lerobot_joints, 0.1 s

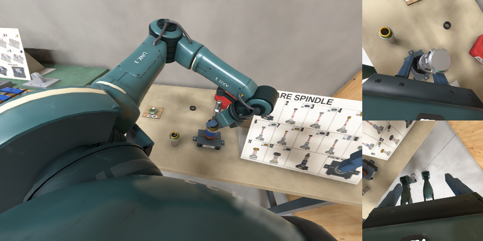R joints 110 44 -89 113 -70 98 -109, 387 -155 274, 0 0 -100, 0 -100 0, 110. L joints 105 30 -114 109 -94 103 161, 421 212 143, 5 56 -83, 100 -10 0, 47. Torso joints 336. Base. Head 46 46. Camera 85 58 505, 48 50 -72, 72 -69 0
{"right_j1.pos": 110.1, "right_j2.pos": 43.7, "right_j3.pos": -88.5, "right_j4.pos": 113.2, "right_j5.pos": -70.5, "right_j6.pos": 98.1, "right_j7.pos": -108.9, "right_grip.pos": 100, "left_j1.pos": 104.9, "left_j2.pos": 29.6, "left_j3.pos": -114.2, "left_j4.pos": 109.5, "left_j5.pos": -93.9, "left_j6.pos": 102.5, "left_j7.pos": 160.9, "left_grip.pos": 42, "t1.pos": 335.7, "forward.pos": 0.0, "left.pos": 0.0, "turn_left.pos": 0.0, "pan.pos": 46.1, "tilt.pos": 46.0}

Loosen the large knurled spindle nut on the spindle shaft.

{"right_j1.pos": 110.1, "right_j2.pos": 43.7, "right_j3.pos": -88.5, "right_j4.pos": 113.2, "right_j5.pos": -70.5, "right_j6.pos": 98.1, "right_j7.pos": -108.9, "right_grip.pos": 100, "left_j1.pos": 105.0, "left_j2.pos": 29.6, "left_j3.pos": -114.2, "left_j4.pos": 109.9, "left_j5.pos": -94.4, "left_j6.pos": 102.4, "left_j7.pos": 160.3, "left_grip.pos": 52, "t1.pos": 335.7, "forward.pos": 0.1, "left.pos": 0.1, "turn_left.pos": 0.0, "pan.pos": 46.0, "tilt.pos": 46.0}
